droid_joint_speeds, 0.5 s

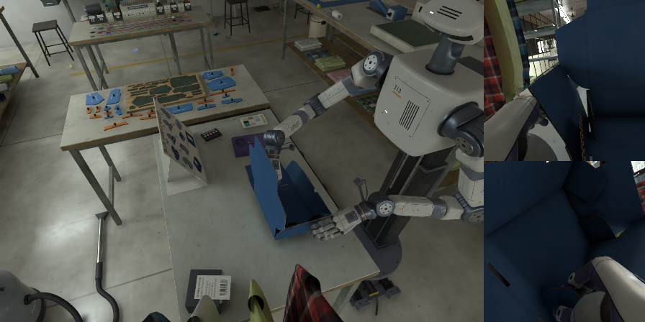R joints 25 32 -37 90 65 -57 -74, 552 -135 819, 40 1 -91, 0 100 1, 0, tips 16 42 123, 21 55 125, 4 50 124, -12 46 119, -27 49 108. L joints -24 11 -16 123 -22 -32 59, 446 134 864, 52 -37 -77, -84 -36 -40, 96, tips 14 13 122, 21 -106 124, 4 -106 125, -13 -106 121, -28 -103 103. Torso joints 760. Base. Camera 877 607 1799, -19 -68 -71, -95 31 -4

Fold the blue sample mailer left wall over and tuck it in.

[0.00, 0.00, 0.00, 0.00, 0.00, 0.00, 0.00, 1.00, 0.000, 0.000, 0.000, 0.000, 0.000, 0.000, 0.000, 0.000, 0.000, 0.000, 0.000, 0.000, 0.000, 0.000, 0.000, 0.24, 0.38, -0.26, 0.05, 0.16, -0.18, -0.26, 0.00, 0.000, 0.000, 0.000, 0.002, 0.014, 0.004, 0.000, 0.000, 0.000, 0.000, 0.000, 0.000, 0.000, 0.000, 0.000, -0.001, 0.000, 0.000, 0.000]
